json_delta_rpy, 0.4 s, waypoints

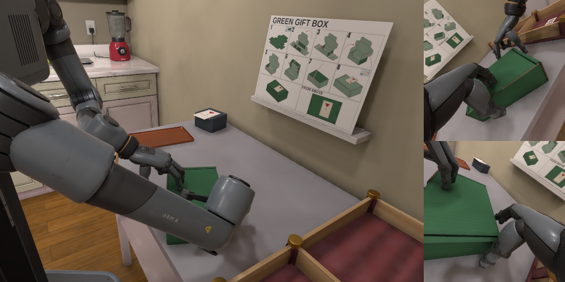R 620 -88 55, -6 18 -98, 38 91 14, 96, tips 17 -10 123, 29 102 125, 6 104 124, -13 40 66. L 449 -7 83, 22 4 -98, -97 -12 -22, 60, tips 17 -9 124, 27 -85 125, 6 -85 125, -13 -40 67. Base. Camera 559 -601 529, 2 89 -45, 100 0 4

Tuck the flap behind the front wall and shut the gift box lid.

{"right": {"position": {"x": 0.0, "y": 0.1, "z": -0.3}, "grip": 0.99, "thumb": {"thumb_x": -0.1, "thumb_y": -0.1, "thumb_z": 0.4}, "index": {"index_x": 0.3, "index_y": 1.6, "index_z": -0.1}, "middle": {"middle_x": 0.0, "middle_y": 0.2, "middle_z": 0.0}, "ring": {"ring_x": 0.0, "ring_y": 0.0, "ring_z": -0.8}}, "left": {"position": {"x": -0.5, "y": -0.1, "z": -4.1}, "rotation": {"roll": 0.0, "pitch": 0.1, "yaw": 0.0}, "thumb": {"thumb_x": 0.1, "thumb_y": -0.1, "thumb_z": 0.0}, "index": {"index_x": 0.2, "index_y": -0.3, "index_z": 0.0}, "middle": {"middle_x": 0.0, "middle_y": -0.3, "middle_z": 0.2}, "ring": {"ring_x": -0.1, "ring_y": -0.5, "ring_z": -0.6}}}
